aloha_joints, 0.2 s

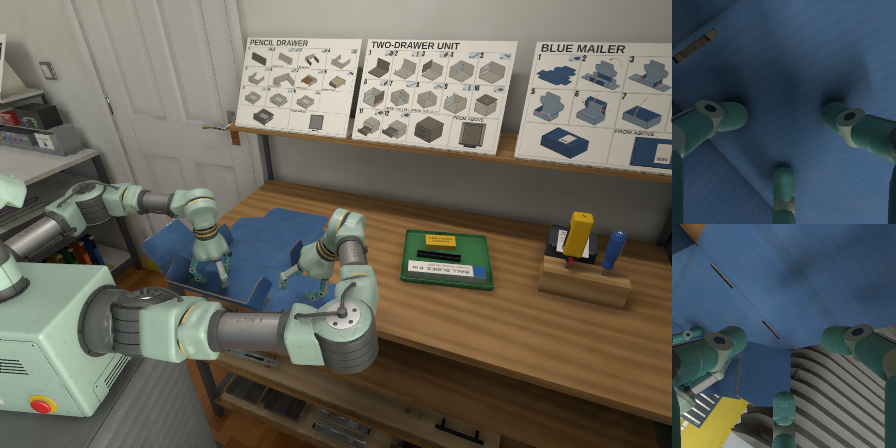R joints 63 101 -59 111 -79 91 -24, 325 -426 83, 16 56 -81, -98 -2 -21, 60, tips 0 -38 147, 33 19 147, -32 19 146. L joints 97 -12 -94 80 -113 103 43, 407 -170 17, -1 0 -100, 96 -29 -1, 60, tips 0 38 146, 33 -19 147, -33 -19 146. Torso joints 204. Base. Camera -417 -634 738, 84 12 -53, 11 -99 -4
[1.701, -0.217, -1.646, 1.394, -1.979, 1.805, 0.745, 0.42, 0.000, 0.038, 0.146, 0.033, -0.019, 0.147, -0.033, -0.019, 0.146, 1.104, 1.763, -1.035, 1.933, -1.376, 1.591, -0.419, 0.42, 0.000, -0.038, 0.147, 0.033, 0.019, 0.147, -0.032, 0.019, 0.146, 0.204, 0.000, 0.000, 0.000]

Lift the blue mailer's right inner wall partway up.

[1.683, -0.220, -1.655, 1.380, -1.974, 1.801, 0.734, 0.44, 0.000, 0.043, 0.148, 0.031, -0.021, 0.147, -0.034, -0.018, 0.147, 1.067, 1.827, -1.047, 1.924, -1.446, 1.630, -0.588, 0.42, 0.000, -0.038, 0.147, 0.033, 0.019, 0.147, -0.032, 0.019, 0.147, 0.203, 0.000, 0.000, 0.000]
